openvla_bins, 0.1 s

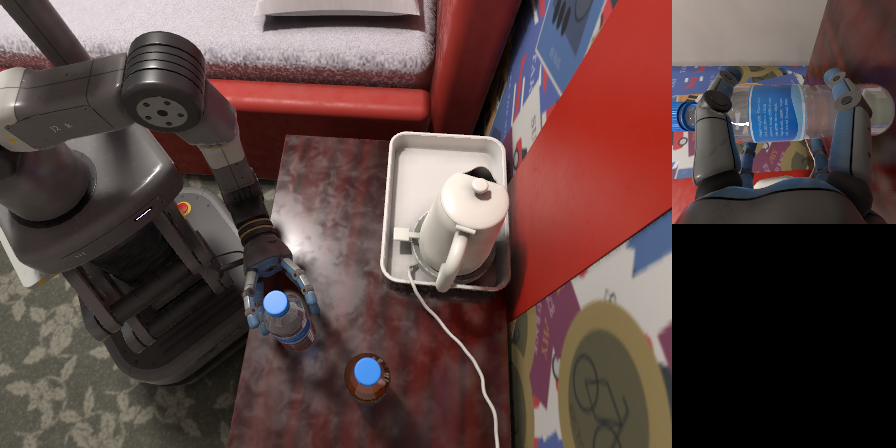R -79 140 710, 38 87 -32, 67 -1 75, 112, tips 0 -64 125, 61 0 126, 0 61 126, -61 0 126. Camera 810, -6 -41 -91

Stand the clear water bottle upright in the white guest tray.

128 129 127 128 128 128 235 128 128 128 128 128 128 128 128 128 128 128 128
